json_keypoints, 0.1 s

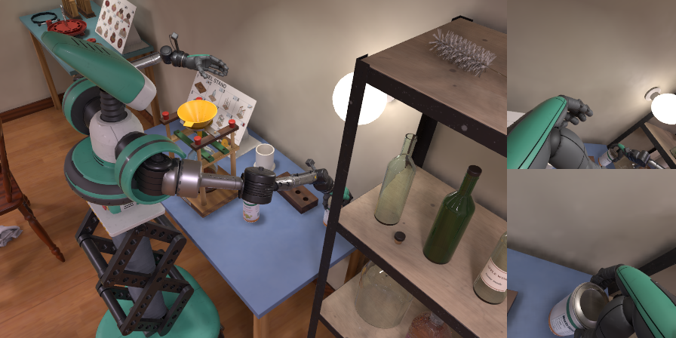R 667 -348 829, 2 2 -100, 94 -34 1, 58, tips 15 10 124, 24 84 125, 6 83 125, -10 43 56, -22 42 51. L 523 235 1192, 0 -98 -21, -100 0 0, 84, tips 15 3 125, 21 -97 126, 4 -96 126, -12 -97 122, -28 -96 107. Base. Camera -311 -1083 2045, 46 59 -66, 79 -61 1
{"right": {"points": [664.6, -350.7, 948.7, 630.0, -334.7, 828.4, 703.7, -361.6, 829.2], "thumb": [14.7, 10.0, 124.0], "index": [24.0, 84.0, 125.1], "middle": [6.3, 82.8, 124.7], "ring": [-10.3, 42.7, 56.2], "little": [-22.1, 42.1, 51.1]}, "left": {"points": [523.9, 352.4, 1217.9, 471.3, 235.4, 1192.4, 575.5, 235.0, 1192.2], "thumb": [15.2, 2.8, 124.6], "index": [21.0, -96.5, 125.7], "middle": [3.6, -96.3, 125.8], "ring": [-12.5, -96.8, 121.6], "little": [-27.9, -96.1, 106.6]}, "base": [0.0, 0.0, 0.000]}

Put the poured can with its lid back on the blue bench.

{"right": {"points": [664.6, -350.5, 945.4, 628.9, -334.2, 825.1, 704.0, -361.7, 825.7], "thumb": [14.7, 9.9, 124.1], "index": [24.1, 84.7, 125.0], "middle": [6.3, 83.6, 124.7], "ring": [-10.5, 43.0, 56.1], "little": [-21.7, 42.1, 51.0]}, "left": {"points": [524.8, 352.1, 1217.7, 472.0, 235.1, 1192.2, 576.6, 234.6, 1191.9], "thumb": [15.7, 3.2, 124.5], "index": [21.1, -97.1, 125.8], "middle": [4.4, -97.0, 125.7], "ring": [-12.9, -96.5, 121.6], "little": [-28.1, -97.2, 106.4]}}
